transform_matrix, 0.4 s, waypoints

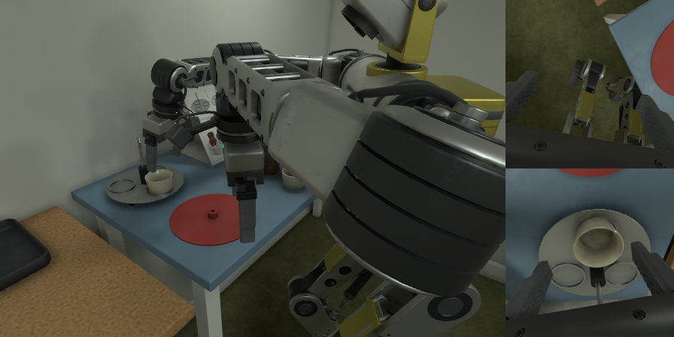R 523 -102 103, 19 -7 -98, 38 92 1, 88. L 310 210 171, 0 0 -100, 18 -98 0, 110. Base. Camera 276 634 463, 4 -89 -46, -100 -4 0
right matrix: -0.903 0.383 0.194 0.523 0.376 0.924 -0.072 -0.102 -0.207 0.008 -0.978 0.103; gripper: 0.088
left matrix: 0.984 0.177 -0.002 0.310 0.177 -0.984 0.001 0.210 -0.002 -0.002 -1.000 0.171; gripper: 0.110
base: 0.000 0.000 0.000

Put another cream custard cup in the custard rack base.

right matrix: -0.875 0.479 0.076 0.480 0.477 0.878 -0.040 -0.127 -0.086 0.001 -0.996 0.147; gripper: 0.085
left matrix: 0.984 0.177 -0.002 0.310 0.177 -0.984 0.002 0.210 -0.002 -0.002 -1.000 0.171
